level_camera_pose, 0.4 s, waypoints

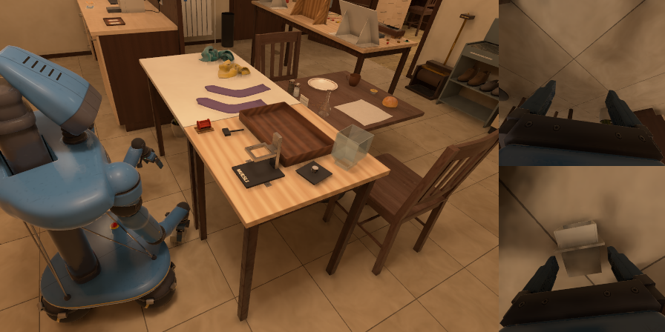R -327 1493 1163, -14 99 0, 1 0 100, 92. L -518 1190 1451, 17 91 38, -91 0 41, 94. Base. Camera 1555, 4 63 78, 100 -6 0
R418873541486599500501500600092 L370798613517591538409500541094 B500500500

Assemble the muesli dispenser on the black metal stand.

R418882541487599501501499600092 L370798613517591539409500541094
